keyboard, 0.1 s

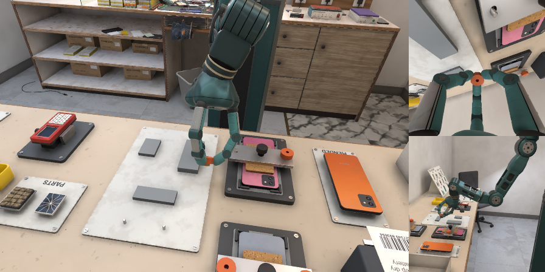R 16 330 375, -7 82 -56, 53 -45 -72, 19, tips 0 -17 151, 16 9 151, -17 10 151. Base. Camera 1208, 2 60 80, 100 -3 0

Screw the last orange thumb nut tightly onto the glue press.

> d5 w6 i3 q10 j5 x14
